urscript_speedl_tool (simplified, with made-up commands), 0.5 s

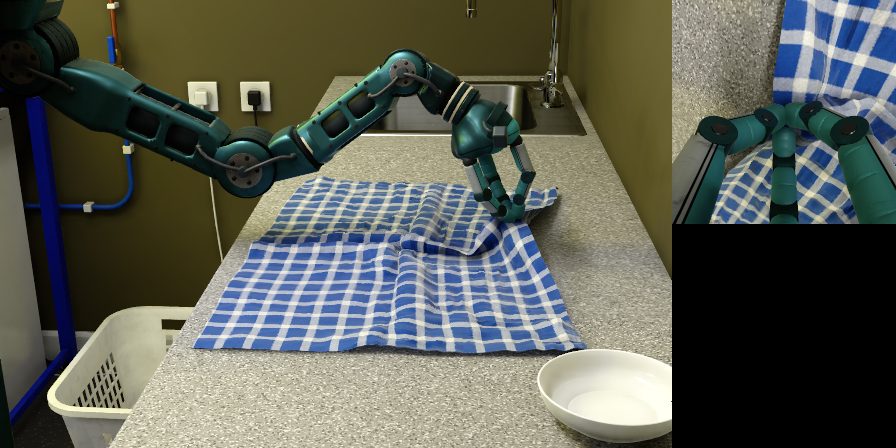R 235 453 1286, 35 93 -12, -86 37 34, 0, tips 0 -6 153, 6 4 153, -11 6 153. Camera 1432, -1 34 94, 100 3 0

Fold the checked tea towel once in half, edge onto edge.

speedl(in_tool([0.027, 0.088, -0.069, -0.13, -0.01, 0.04]), a=5)
rq_move(255)
set_thumb([0.000, 0.000, 0.000])
set_index([0.000, 0.000, 0.000])
set_middle([0.000, 0.000, 0.000])
